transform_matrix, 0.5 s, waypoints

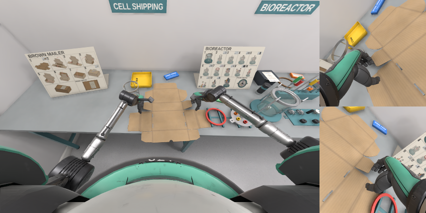R 488 -232 57, -12 0 -99, 98 17 -12, 49, tips 15 15 124, 17 77 125, 4 80 125, -12 80 122, -28 82 109. L 470 121 51, -12 -1 -99, -99 7 12, 49, tips 15 -15 124, 17 -77 125, 4 -80 125, -12 -80 122, -28 -82 109. Base. Head 0 54. Camera 81 0 638, 57 0 -83, 0 -100 0
right matrix: -0.169 0.978 -0.124 0.488 0.985 0.171 0.004 -0.232 0.025 -0.121 -0.992 0.057; gripper: 0.049; thumb: 0.015 0.015 0.124; index: 0.017 0.077 0.125; middle: 0.004 0.080 0.125; ring: -0.012 0.080 0.122; little: -0.028 0.082 0.109
left matrix: -0.072 -0.990 -0.123 0.470 -0.997 0.073 -0.008 0.121 0.017 0.122 -0.992 0.051; gripper: 0.049; thumb: 0.015 -0.015 0.124; index: 0.017 -0.077 0.125; middle: 0.004 -0.080 0.125; ring: -0.012 -0.080 0.122; little: -0.028 -0.082 0.109
base: 0.000 0.000 0.000
head: 0.000 0.948

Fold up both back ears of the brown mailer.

right matrix: -0.269 0.947 -0.176 0.485 0.942 0.296 0.155 -0.161 0.199 -0.125 -0.972 0.070; gripper: 0.050; thumb: 0.015 0.014 0.124; index: 0.023 0.081 0.126; middle: 0.004 0.079 0.125; little: -0.028 0.081 0.109
left matrix: -0.175 -0.972 -0.160 0.475 -0.967 0.200 -0.160 0.049 0.187 0.126 -0.974 0.066; gripper: 0.051; thumb: 0.015 -0.014 0.124; index: 0.025 -0.082 0.125; middle: 0.004 -0.079 0.125; little: -0.028 -0.081 0.109
